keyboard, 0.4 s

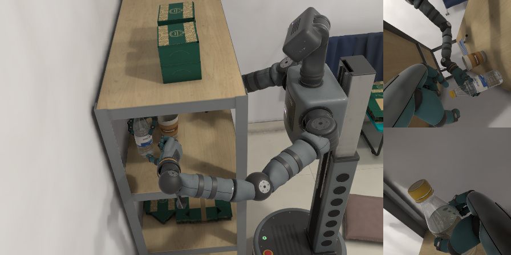R -260 894 1063, -15 44 -89, -99 0 17, 53, tips 15 13 124, 21 80 125, 4 83 125, -12 82 122, -28 78 109. L -177 815 870, -69 31 66, -68 4 -73, 31, tips 15 -15 125, 15 -78 126, 7 -43 74, -10 -40 66, -21 -39 59. Camera 1030, -5 64 77, 100 8 0

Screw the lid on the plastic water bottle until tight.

R> a21 f4 w50 q1 x15 L> x1
